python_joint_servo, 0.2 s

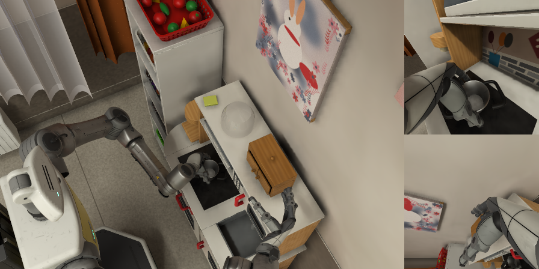R joints 38 27 20 121 71 -81 102, 649 -235 1211, 14 98 13, 93 -9 -35, 104, tips 9 -10 133, 25 112 135, 7 113 135, -11 113 131. L joints 40 31 -75 101 5 -96 154, 626 128 692, 41 -21 -89, -41 -91 3, 65, tips 10 4 134, 17 -107 136, 7 -47 72, -11 -44 65. Torso joints 665. Camera 283 -576 2450, 20 43 -88, 90 -43 -1
right.servo_j([0.658, 0.477, 0.343, 2.111, 1.240, -1.405, 1.778])
right.gripper.move(0.104)
right.move_thumb(0.009, -0.010, 0.133)
right.move_index(0.025, 0.112, 0.135)
right.move_middle(0.007, 0.113, 0.135)
right.move_ring(-0.011, 0.113, 0.131)
left.servo_j([0.699, 0.544, -1.309, 1.755, 0.096, -1.681, 2.681])
left.gripper.move(0.065)
left.move_thumb(0.010, 0.004, 0.134)
left.move_index(0.017, -0.107, 0.136)
left.move_middle(0.007, -0.047, 0.072)
left.move_ring(-0.011, -0.044, 0.065)
torso.move(0.665)

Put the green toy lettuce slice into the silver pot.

left.gripper.move(0.066)
left.move_thumb(0.010, 0.005, 0.134)
left.move_index(0.017, -0.108, 0.136)
left.move_middle(0.007, -0.047, 0.079)
left.move_ring(-0.011, -0.044, 0.070)
